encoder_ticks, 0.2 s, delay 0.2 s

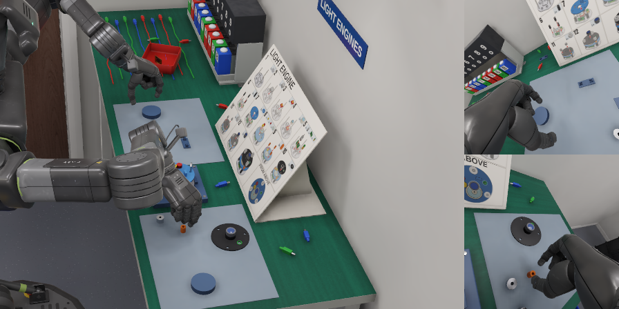R joints 123 34 -119 121 72 -93 135, 469 -190 43, 0 0 -100, 64 -77 0, 11, tips 15 29 124, 16 65 126, 7 44 74, -10 40 66, -22 39 59. L joints 131 60 -112 133 68 -85 93, 444 245 112, 0 0 -100, -94 -34 0, 40, tips 15 -9 124, 15 -84 125, 7 -44 75, -9 -40 66, -21 -39 59. Torso joints 179. Base. Camera 163 -1469 1246, 24 76 -60, 97 -25 8
3446,2440,699,3424,2867,988,3579,11,15,29,124,16,65,126,7,44,74,-10,40,66,-22,39,59,3537,2733,778,3565,2820,1080,3109,40,15,-9,124,15,-84,125,7,-44,75,-9,-40,66,-21,-39,59,179,0,0,2048

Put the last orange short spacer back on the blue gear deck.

3415,2433,685,3426,2831,998,3600,11,15,29,125,16,65,126,7,44,73,-10,40,66,-21,39,59,3537,2733,778,3565,2820,1080,3109,39,15,-9,124,15,-85,125,7,-44,75,-10,-40,66,-21,-39,59,179,0,0,2048
